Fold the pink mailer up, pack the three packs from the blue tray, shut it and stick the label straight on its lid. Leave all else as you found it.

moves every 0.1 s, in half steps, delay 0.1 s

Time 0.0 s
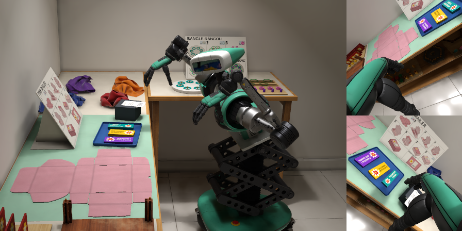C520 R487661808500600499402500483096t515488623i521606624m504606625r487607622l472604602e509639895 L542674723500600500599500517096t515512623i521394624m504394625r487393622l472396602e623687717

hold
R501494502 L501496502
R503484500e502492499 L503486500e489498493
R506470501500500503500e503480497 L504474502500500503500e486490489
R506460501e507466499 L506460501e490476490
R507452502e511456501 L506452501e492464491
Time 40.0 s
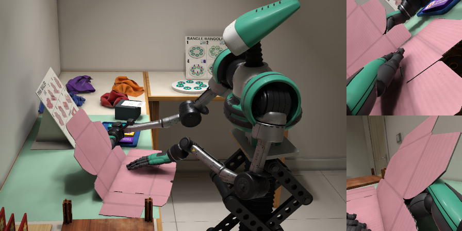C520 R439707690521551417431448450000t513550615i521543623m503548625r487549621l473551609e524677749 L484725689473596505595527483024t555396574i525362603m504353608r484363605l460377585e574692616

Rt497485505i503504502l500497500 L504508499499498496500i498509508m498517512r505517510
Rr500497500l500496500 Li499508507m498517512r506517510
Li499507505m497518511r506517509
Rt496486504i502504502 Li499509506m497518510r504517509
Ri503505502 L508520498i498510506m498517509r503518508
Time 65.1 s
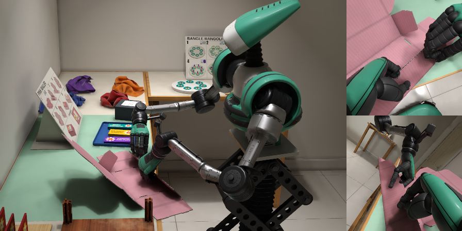C520 R477702691505588453510453412000t508550617i519534619m503554627r488548620l472553609e540672777 L487710670527580554593464507000t521451620i520439625m504445622r488445619l473444608e556674584

R524438525498514500500t501489504i503512505m500496498 Lt499473484m501501500r500502500
R521434546498518500500e542458558 L502498502
R509448564498516498500i500504502e539454555 L502494502
R491468578498516498500m501498499 L500492502t499472483r500502500
R482482584498516498500t502509498i498495498m501496498 L498492500500502500500
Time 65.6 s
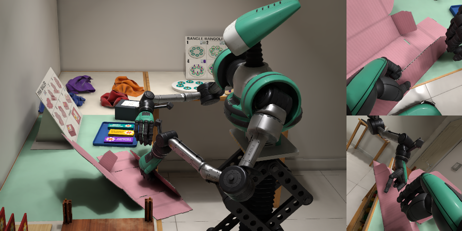C520 R480689702499588452499452412000t510539621i523548625m503551626r487551621l472553609e549662790 L488709671527580554593465506000t521453621i520440625m505445623r488447620l473444608e556674584

R479490587498516500500t505525490i498486493m501492496 L498496500500506500500m500501500
R479490587498516500500t506534481i497481489m501489494 L500498500500510500500t498478488i499526487m500499501r500501500
R479490587498516500500t505525487i500486493m501491495 L500500500500512500500t497481490i499524488m499498501l500499501
R483492578498516498500t505515493i503492497m500492496 L498500500500512500500t497480490i499525489
R490496545t503504498i502501501m500493497 L498500502502512500500t498475486i499527487m500501500
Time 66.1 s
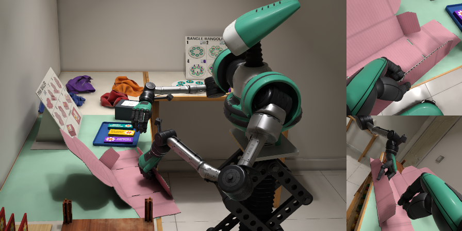C520 R474686721493587451488450414000t509548619i519540621m505553627r487551621l472553609e555658794 L488708671529580552594465501000t520454622i520441625m505443624r488449620l473444608e555674584

R495498515t502496501i502506502m500496498 L498500502502512500500t498478488i499524489m500504498r500498501l500501500
Rt502491503i500509504m501498499 L500500500500512500500t498475486i499525488m500505497r500501500
R500500498502500500500m500498499 L500500500500510498500t499471483i499528486m500503498l500502499
Rt501494502 L500500500500508498500t500468480i498529485
Rt501499500i500499500m500498499 Lt499472484i498527487m501502500r500499500l500501500
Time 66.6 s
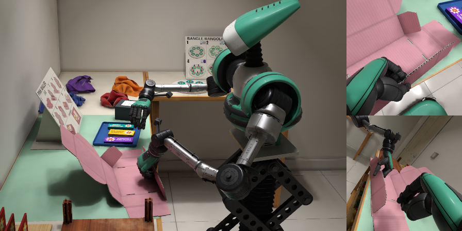C520 R472685727491586451484450415000t511541621i522547625m504552626r487551621l472553609e557658794 L487708671534580549593465492000t519455622i521442625m504444623r488448621l473445609e553673584

Rt503517493i499490496m501494497 Lt498479489i499523489m500500501r500498501l500499500
Rt506531484i498482491m501490495 Lt498478488
Rt506533482i497482490m501489494 Lt498473484i498525487m500501499r500502499l500500501
Rt504522488i498489493m501491495 Lt499469482i498527486m500503499l500500501
Rt504513493i501494497m501493496 Lt500468480i498528485l500501500
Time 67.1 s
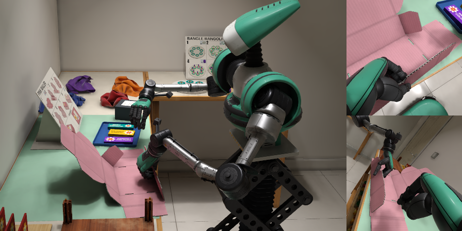C520 R472686727491587451484450415000t510547619i520542622m503551626r487551621l472553609e557658795 L487708671535580548593464491000t519455622i521442625m504444623r488448621l473444609e553673584

R492504500496510493500t503505498i502499500m500495498 L500500502501504504500m500503499r500501500l500500499
R480512501492522483500t502496501i502503502m500497499e500500500 L502500502500510510500t498475486i499525488m500501500r500500501
R469518501488532476500t500491503i500507503m500498500 L502500502499512515500t498478488i499523489m500499500r500499501
R467518501488536474500t500492502 L502500502498514517500t498474485i499525487m500500499r500499500
R467518501488536474500 L502500502498514517500t499470482i499527486m500501499r500498500
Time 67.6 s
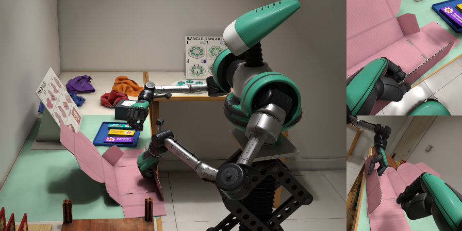C520 R469688726493585448469449420000t511544620i523545624m504552626r487551621l472553609e557658794 L487708671533582546595470487000t519456622i521442625m504444624r487448621l473445608e554672583

R467520501488536474500t500499500i499500500m500499499 L502500502498516517500t499469481m501506497r500500499
R476514501492526483500t503517494i498491496m501495497 L500502500498512511500r501503499
R489506498496512493500t506531484i497483491m501491494 L500502500t499468480i499528485m500502499r501504498
Rt506533481i497482490m501489494
Rt505522488i498488494m501491495
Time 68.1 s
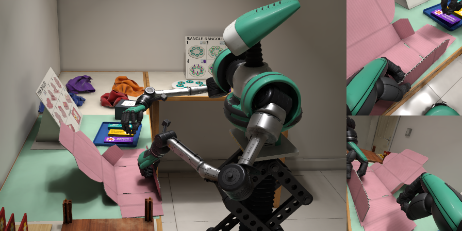C520 R463691726495582444442452434000t512545620i522545624m504550625r487551621l472553609e557659794 L487708671527587542596481478000t519455622i520442625m505446622r488449620l473445608e554672582

Rt504513493i501494497m502493497
Rt503505497i502498499m503495498
R498500500t502497500i502502501m501497499 Lt499471483i498526487m500501500
R475512489495500497500t500491503i500507503m501499500 L506500499t499486494i499512496m500501500
R445530474486498491500 L513498495t499500500i499500500m500499500
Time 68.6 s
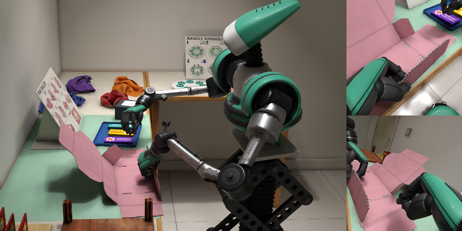C520 R463691726495582444442452434000t512545619i523544623m503551626r487551621l472553609e557659794 L487708671527587542596481478000t520455622i521442625m504446622r488450619l473445608e555672582

R423542460481496488500t500494502 L514498491500492500500t499501500i500499500r500499500l500499500
R416546456481496488500t500499500i499500500m500499499 L510500490498478500500t500501500i500498500m500498500r500498500l500498500
R416544456483496488500t503517493i498490496m500494497 L508502490496470501500t500501499i500498500m500498500r500497500l500497500
R418544455483496488500t505531484i497482491m501490494 L506502492494466501500t499502499i500496500m500496500r500496500l500495500
R441532466486498491500t506533481i497481490m501489494 L506504490494466499500t497513500i500491499m500489501r500488501l500491501
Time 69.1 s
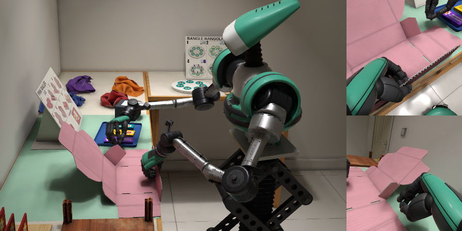C520 R446701716505574433439449440000t512541621i522547625m504550625r487551621l472553609e538670777 L490708669522587543598481490004t520460623i521439626m504443623r488447619l473443608e558673581

Rt504523488i498488493m501492495 L506504490494466499500t495516501i500493500m500490502r500487501l500490501e510510506
R496502499t504514493i501493496m501493496 L505502493496476501500t495516501r500485502l499491500
R502498502t503506497i502498499m502496498 Lt497506501r499493501
Rt502497501i502503502m501497499 Lt499500501m500499501r499498501
Rt500491503i500508504m501499500 Ll500499500
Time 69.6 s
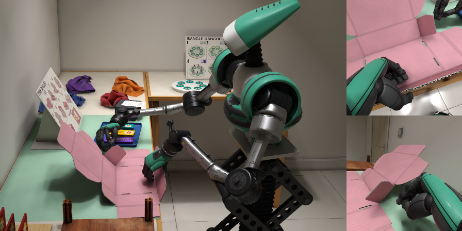C520 R439704711509569428437448442000t512547619i523542622m503551626r487551621l472553609e529671768 L491709667511589544597481513031t515478624i521431626m504433625r488430621l472430609e561675582

Lt501497500
hold
Rt500501500i500499500m500498499
Rt503518492i499491496m500494497 L500500498500504498500t500499500i500505500m500504500r500504500l500504500
Rt506532483i497483491m501490494 L498502492499514496500i500506500m500505500r500505500l500505500
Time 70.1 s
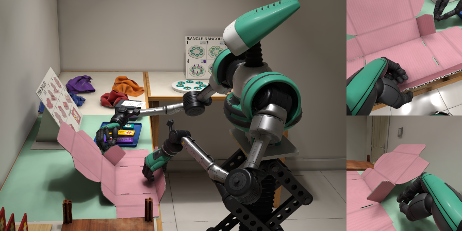C520 R439704711509569428437448442000t512539622i523548625m504550626r487551621l472553609e529672768 L491709667511589544597481513028t515475624i521431626m504432625r487431622l472429609e561675582

Rt506533481i497483491m501489494 L494504485501520494500i500506500m500505500r500505500l500505500
Rt504521489i498490495m501491495 L494504483500516492500i500506500m500505500r500505500l500505500
Rt504513493i501494497m501492496 L493502487500508492500i500506500m500505500r500505500l500504500
Rt504505497i504498500m503495498 L495504495502504491500i500506500m500500499r500499500l500504500
Rt502497500i504503501m502497498 L496504499502504491500i500507500m500499500r500498500l500504500
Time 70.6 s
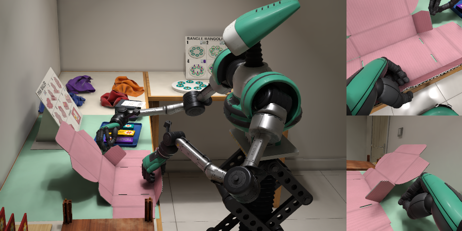C520 R439704711509569428437448442000t510547619i519543623m502551626r487551621l472553609e529672768 L490709664521588542597476502021t515475625i521440626m504438626r487438622l473437609e559673580

Rt500490502i501508503m501499499 L496504501500504492500i500507500m500498500l500504500
L494504501500504492500t501487497i500507497m500504499r500502499l500506500
Rt500493502 L494506501500504492500t503470490i499514493m500509497r501504499
Rt500499501i499500500m501499500 L496508501500504492500t505458480i499521488m501512495r501506498
Rt503517494i498490496m501494498 L498506500t503468484i499520488
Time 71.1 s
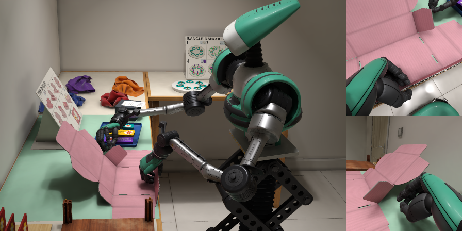C520 R439704711509569428437448442000t512538621i524550626m503551625r487551621l472553609e529672768 L489710664529586542595469498002t516462622i520448625m504444623r488439621l473444609e556672581

Rt506532485i497482491m501490495 L500506498t503470484i499524487m500508496r500504499l500502500
Rt506533481i497481490m501489494 L502510500500500498500m500508497l500503500
Rt504522488i498487493m501492495 L502514500t503470484i499525487m500509496
Rt505513493i502492497m502493497 Li498525487r500501500l500502500
Rt504505497i504498500m503495498
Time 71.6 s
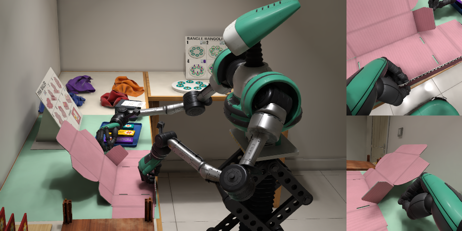C520 R439704711509569428437448442000t510547619i519544623m501551625r487551621l472553609e529671768 L488710664530586542595468498000t516461621i521448624m504446623r488444620l473447609e556672582

Rt502497500i503502501m502497499
Rt500491502i500507502m501499499 Lr500502500
Ri500506502
R526486504t500494502e525496527
R560466509
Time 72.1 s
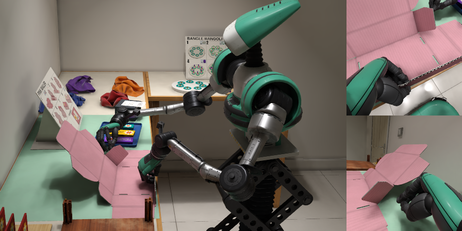C520 R439704711509569428437448442000t512541620i523546624m503550625r487551621l472553609e529672768 L488710664530586542595468498000t516461622i521449625m504447623r488446620l473448609e556672582

R589452512505496505500t501508498i499497499m501497499
R597448511511492512500t504525489i498489494m501493496 Lr500502500
R596448509514490517500t506536480i497481490m501489494
R594450509515490519500t505527485i496488493m501491495
R599458502517490519500t502516492i498495498m500491496e579448560 Lm501508496r500503499
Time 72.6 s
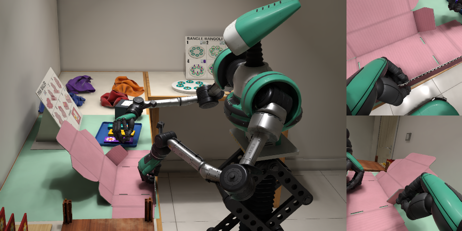C520 R459694715506574433443447437000t513547619i523542622m505551625r487551621l472553609e547667785 L488711664530586542595468498000t517461622i521449625m504447623r488447620l473448609e556672582

R603470493517488519500t502508496i501497499m497492497e579448550
R605486482517488519500t502500499i502501501m498495498e579458533
R603498476515488519500t500492502i500507503m499497499e582474516
R603510474517490519500t500491502i500507502m500498499e585482505
R600520479517490519500t500492502e589490496
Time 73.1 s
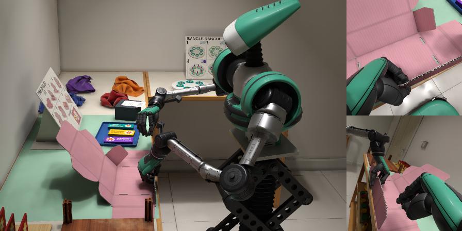C520 R484688714497583444459448425000t512545619i523545624m503551626r487551621l472553609e567656796 L488711664530586542595468498000t517462622i521449625m505447623r488447620l473448609e556672582

R583542493517490521500e581498486 Lt501469484r501504499
R560570511517490519500e565506481
R516566509513490513500t502509497i500498499m501497498
R473542490t504525489i497489495m501493496
R437516484502490502500t506535481i498484491m501490494 Lr500505498
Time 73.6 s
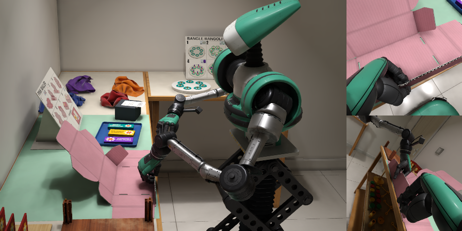C520 R501700713487588455473453416000t511539621i522545624m503549625r487551621l472553609e584656794 L488711664529586542595469498000t517462622i521449625m505447623r488447621l473448609e556672582

R424506493500484500500t505525488i499490495m501492496
R423500493500480500500t504513494i501496498m503494497
R426498482500478500500t503504498i504501501m503495498
R434498464500478500500t502496501i505505503m501496499 Lt501470485r501505497
R443502449500476500500t500491502i501508503m500498499
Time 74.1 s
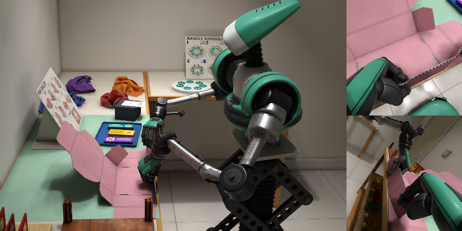C520 R483702708493588454488453412000t512547619i523543623m504552626r488545619l472553609e557664790 L488711664529586542595468498000t517462622i521449625m505449622r488450620l473448609e556672582

R458502434500472500500
R474506422500468500500i501505502 Lt504467481i498522488m500504498r500499501
R493510415500474498500t499497501
R514512410500484498500t498499500i500501500m499509505
R515518431i499500500
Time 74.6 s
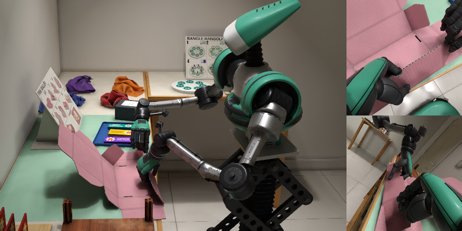C520 R478699695502589454506454412000t516536621i524550626m505538617r491531607l472553609e542670780 L487710663529586542595469499000t517457620i521445626m505447623r488450620l473448609e555672581

R506524455t496501499m498514509 Lt503473485m500507497
Ri499499500
R499506494497498497500t499510496i498494497m499502501
Rt500511496i498493497 Lt502473484r500498502
R506498501498502498500t499502500i499500500m499505504 L505502503
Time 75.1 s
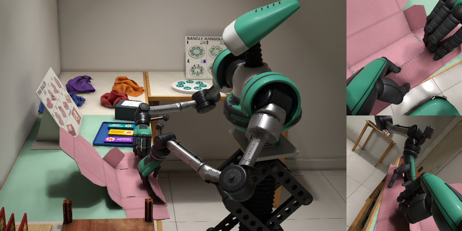C520 R480701687504589454508454412000t513538620i522546624m504545622r487551621l472553609e541672777 L488712664531586542594467498000t518455620i521444626m504448623r488451619l473448609e556672582

R522482505498508498500t499497501i500502501m499506504
R539466516500514498500 L505502503501500504500
R548462530500516500500t500500499i500499500m500501501 L507500505501500512500r499500500
R547470543500518500500t502517493i499491495m501495497e561450560 L507498505498500519500
R543484552498518500500t505532484i498482490m501490494 L509498502497500523500
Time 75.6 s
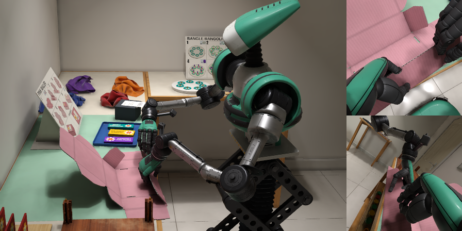C520 R486696690500589453501453412000t512537621i522548625m503551626r487551621l472553609e548668785 L489711664528587542596471498000t518456620i521444626m504447623r488451620l473448609e557672581

R537492555500516498500t506533482i497482489m502490493 L507498503497500521500t502472483r501503499
R536496557500516498500t505521489i498488494m502493496 L503498505499500515500
R536498557500516500500t504512494i500493497m502493497 L500500508
R536508557500516500500t503504498i501497500m499494498 L498500509502498502500
R535518555500516500500t501496501i501501501m500497499 L498500509502498502500
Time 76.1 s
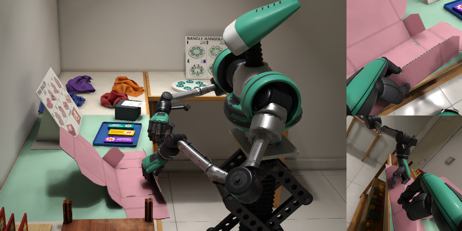C520 R494693705493588453487453413000t511547618i521544623m504552626r487551621l472553609e565655797 L489711665515591540599484499000t518456620i521444626m504448623r488452620l473448609e560673580

R534530552500516498500t500490502i499506502m500499499 L496500509
R530534542502514498500 L498500509502500502500
R518524527502510500500i500503501
hold
Rt502509497i500498499m501497499
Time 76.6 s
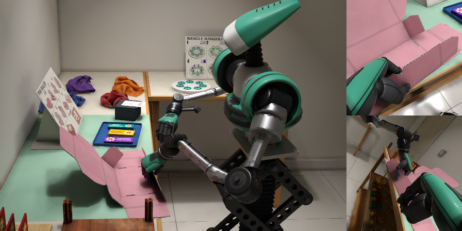C520 R501699716487588455477453415000t511538620i521546624m504550625r487551621l472553609e584655795 L489711667513590541599486500000t518456620i521444626m504448623r488452620l473448609e560674581

Rt504525490i498488494m501493497
Rt506535480i498482489m501489494
Rt505528485i500486492m501491495 L496500501500504500500
Rt505519490i502491495m500493496 L492500502500508500500
Rt504509496i503498500m498494497 L490498502500512500500
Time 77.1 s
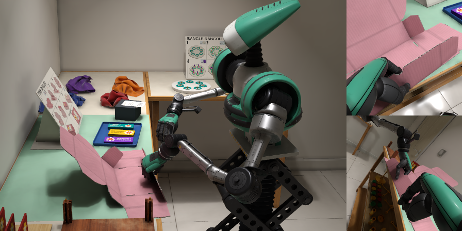C520 R501699717487588455476453415000t510546618i519541622m506551625r487551621l472553609e585655795 L488711667513590541599486499000t519456620i521444626m504448623r488452620l473448609e560674581

Rt503501500i504503502m498496499 L490498502500514500500
Rt503492502i505506503m500499500 L490500502500516498500t501471482i498527487m501505497r500501500
Rt501491503i502507503 L490500502500514498500
Rt501492502 L494498501502510500500
Rt501498501i500501500m500499499
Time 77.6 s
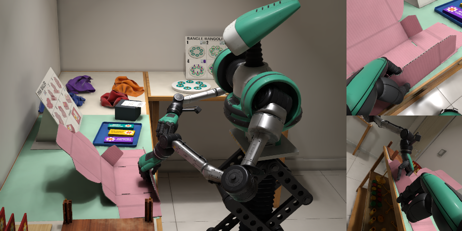C520 R501699716487588455476453415000t511540619i523548625m503551626r487551621l472553609e585655795 L486711667518590539598486488000t519456620i521444626m505447623r488452620l473448609e557672581

Rt503517494i498491496m501495497 L500500500500502500500
Rt506532485i497484492m501491495
Rt506534481i498485491m501490494
Rt505522488i499491495m501492496 L502498500t500480490i499518492m500503498
Rt505513493i502495497m501493496 L512492497t500495498i500504499m500501500r500501500
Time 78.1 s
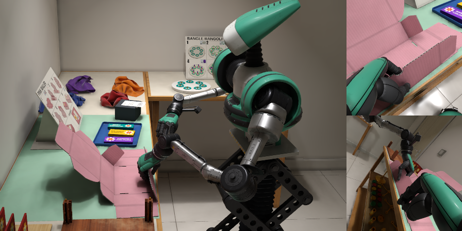C520 R501699716487588455476453415000t510546618i519542622m502551625r487551621l472553609e585655795 L486711667518590539598486486000t519456620i521444626m505447623r488452620l473448609e557672581

Rt504505497i504500500m502495498 L519490494500496500500t500501500i500499500m500499500r500499500l500499500
Rt503497501i504504502m501497499 L521494493500484500500t500500499i499498500m500499500r500498500l500498500
Rt501490503i501508504m501499500 L517498494500470500500t500500499i499498500m500498500r500498500l500497500
L515500494500464500500t500499499i500497500m500498500r500498500l500497500e521514503
Rt500494502i500503501 L511500495500466502500t498506500i500491499m500492500r500492500l500492500e517514504
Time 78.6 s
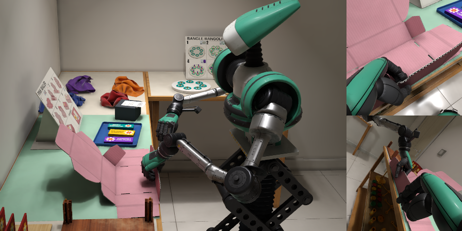C520 R501699716487588455476453415000t512543619i524547624m504551626r487551621l472553609e585655795 L489709666514591540599487496003t519461621i521442626m505445623r488449621l473446609e560673580

Rt501508497i499495498m500497498 L506502499500480502500t497515502i500487499m500486501r500477501l499483500
Rt504525489i496487494m501492496 Lt496519502m499487501r500478500l499486501
Rt506536480i497482490m501489494 L500498500t498513502m499491501r500487500l500490500
Rt505528485i498488493m501491495 Lt499504501m499496501r500498500l500495500
Rt504517491i499495497m501493496 Lr500502500
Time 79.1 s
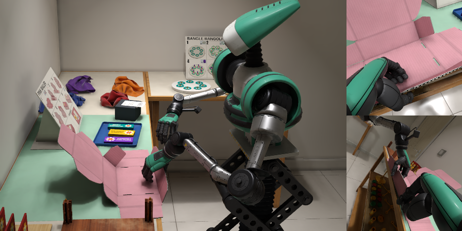C520 R501699716487588455476453415000t511545619i521541622m503550625r487551621l472553609e585655795 L490709666507591542599488511035t515479624i521429626m504430624r488426621l472430610e563675581

Rt503508496i502498500m503494497 Lt500496501i500502500m500500501r500501500l500501500
Rt502500500i503503502m502495498 L500502498t500499500i500506500m500505500r500505500l500505500
Rt500491502i501508503m501498499 L497502497500502498500
Rt500490503i500507503 Li500506500m500506500r500505500l500505500
Rt500492502 L496502499502502498500i500506500m500505500r500505500l500506500
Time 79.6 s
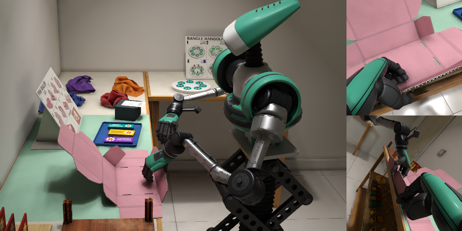C520 R501699717487588455476453415000t512545619i523545624m504551626r487551621l472553609e585655795 L490710666507591542599487511031t515478624i521433626m504433625r488431622l472431609e563675580

L496502499502502498500i500506500m500505500r500505500
Rt501508497i499496498m501497498 L496502499i500506500m500505500r500505500l500506500
Rt504525489i496486493m501493496 L496502499500502498500i500506500m500505500r500505500l500506500
Rt506535480i497480489m501489494 L496502501499502496500i500506500m500505500r500505500l500506500
Rt505527485i498485492m501491495 L496502501i500506500m500505500r500505500l500506500
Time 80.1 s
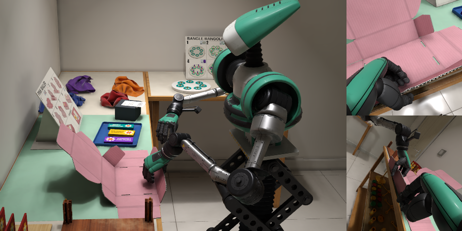C520 R501699716487588455476453415000t512543619i523546624m504549624r487551621l472553609e585655795 L490710665509590542599485509023t515479624i521442626m504440625r488438622l472440609e562675580

Rt504517491i499490495m500492496 L496502501502500498500i500506500m500505500r500505500l500505500
Rt503509495i502495498m499493497 L496504499502500498500m500505500r500505500
Rt503501499i505500501m498496498 L496504499t500495500i500503499m500501500r500507500l500505500
Rt503493502i505505503m500498500 L498506500500502498500t501487498i500505497m500501498r500508500
Rt501491502i502506502m500499500 L500506500t501481496i499507497m500502498r500503499
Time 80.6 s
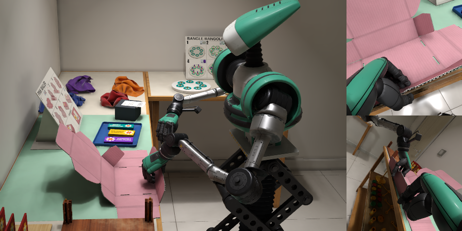C520 R501699716487588455476453415000t510546618i522544623m504552626r487551621l472553609e585655795 L488711665511590543598483509016t515479624i521449626m504446626r488446622l472447610e561674581

L502508500t501482495i499508496m500503498r501505498
Rt500497501i501502501m500499500 L502512500t500488497i499510496m500505499r501507497
Rt503516494i499494497m501495497 L504512499i499512495m501505499r501506497l500501500
Rt506531485i498486492m501490494 Lr501506497
Rt506533482i497483491m501490494 Lt500488497m500504499
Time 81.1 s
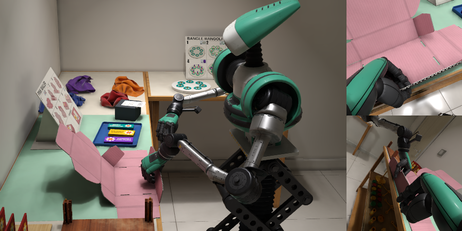C520 R501699717487588455476453415000t512543619i523545624m504549625r487551621l472553609e585655795 L488711665512590542598484508000t516467622i520453624m504451624r488451621l472450610e561674581

Rt504522489i499489494m501491495 Li500510496r500503499
Rt505513494i503494498m502493497
Rt504505497i504499500m501495497
R494504499496498501500t503497501i504503502m500497499 Lr501504498
R474522496482494504500t501490503i501507503m500499500
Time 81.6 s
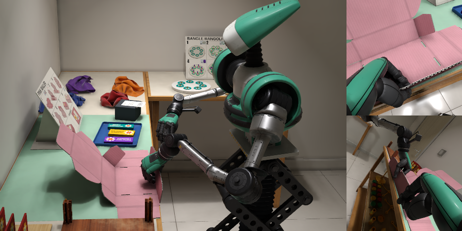C520 R501699717487588455476453415000t511546619i523543623m504552626r487551621l472553609e585655795 L488711665511590543598484508000t516467623i519453624m504451624r487451621l472451609e561674581

R455534494473490508500m501499500
R442526497477486507500t500494502
R436510498488484503500t501508497i499496498m500496498
R431498495498482500500t504525489i497488494m501492495e407516499
R433494487504482499500t507536480i497481490m501489493
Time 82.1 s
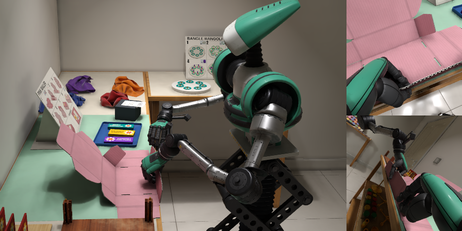C520 R491704715490580441486440421000t512539621i523547625m504550625r487551621l472553609e573666789 L488711665511590543598484508000t515467623i519454624m504451624r488451621l472451609e561674581

R438490473506482501500t506528485i497488493m501491495
R450492468504484501500t504517491i499496497m500492496 Lt499487496i500508496
R470494478t503509495i502498499m500493497
R490498492502498500500t502501499i502503502m501496498
Rt500492502i501508503m501498499
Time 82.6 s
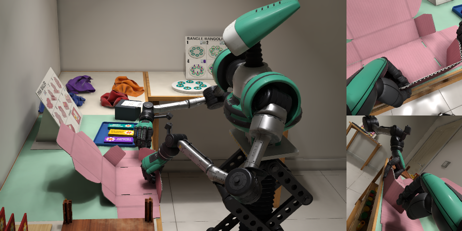C520 R478703709498581442497442419000t512548619i523541622m503552626r487551621l472553609e554669785 L488711665512590543598484508000t515467623i519454624m504452624r488451621l472451609e561675581

Rt500491503i500508503m501499500
Rm500499500
hold
Ri501503501 Li501507497m501503498r500502499
R498500498t502509497i500496498m500497498
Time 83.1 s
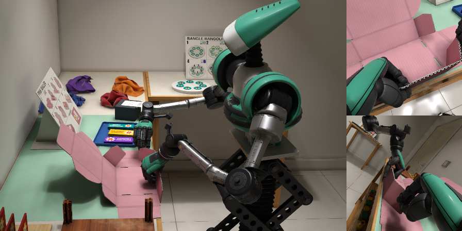C520 R478703709498582443497442418000t512539621i523548625m504550626r487551621l472553609e554669785 L488711666512590543598483508000t515467623i519454624m504452624r488452621l472451609e561675581

Rt504525489i497487494m501493496
Rt506535480i497482490m501490494 Li499506498
Rt504525487i498490495m501493496
Rt503514493i500497498m501494497
Rt503504497i503500500m502496498
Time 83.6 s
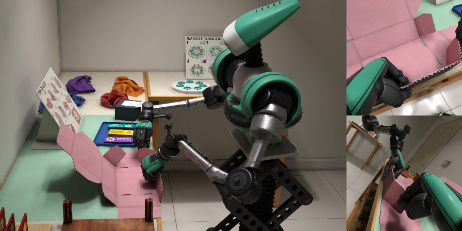C520 R478703709498582443497443418000t510547619i519542622m502551625r487551621l472553609e553669785 L488711665512590543598483508000t515467623i521454624m505452623r487452621l472451609e561675581

R500500498t503496501i505505502m501497499
R493500477502492500500t500490503i502508504m501499500
R483498451504484499500t500492502
R480496429506474501500
R488496423508470500500t499499500i499499500m500499500
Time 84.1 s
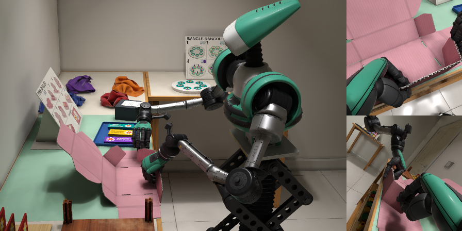C520 R477703704501582443501443418000t512540621i524549625m504550625r487551621l472553609e549671782 L488711665512590542598484508000t515467623i521454624m505452623r487452621l472451609e561675581

R507498424506478501500t502517493i498491496m500495497
R527500430504490501500t505531485i497483492m501491495
R530500452t506533482i497483491m501490494
R517500478500500500500t504522488i499490494m501492495
Rt504513493i503494497m500493496
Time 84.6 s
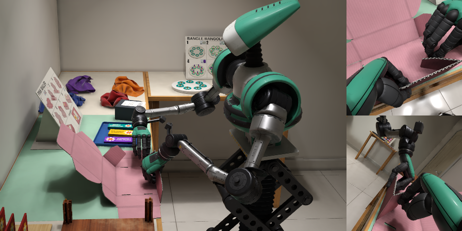C520 R480703687508585448514447416000t510546619i519543623m505551626r487551621l472553609e540674774 L488711665512590543598483508000t515467623i521454624m505452623r487452621l472451609e561675581

Rt504505497i504499500m500495497
Rt502497501i504503502m499497499
Rt500490503i501508504m500499500
R500494508t500490503i501508503m500501501r500502501l500502500
R497482533t500480504i502520505m499515503r499515503l497513503e503482522
